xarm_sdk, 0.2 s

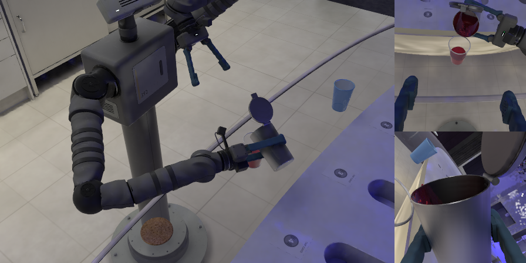R 622 -26 152, 55 83 -6, 37 -18 91, 79. L 332 49 280, 62 -17 -77, -26 -96 0, 124. Camera 989 -937 1063, -45 61 -66, 82 57 -4
right.set_servo_cartesian([621.6, -26.0, 152.2, 93.7, -23.9, 145.3])
right.set_gripper_position(541)
left.set_servo_cartesian([332.4, 49.0, 280.0, -179.8, -39.9, -15.4])
left.set_gripper_position(850)

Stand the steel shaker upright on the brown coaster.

right.set_servo_cartesian([620.3, -41.0, 147.6, 96.5, -34.2, 143.4])
right.set_gripper_position(380)
left.set_servo_cartesian([332.2, 48.9, 280.0, -179.9, -39.9, -15.4])
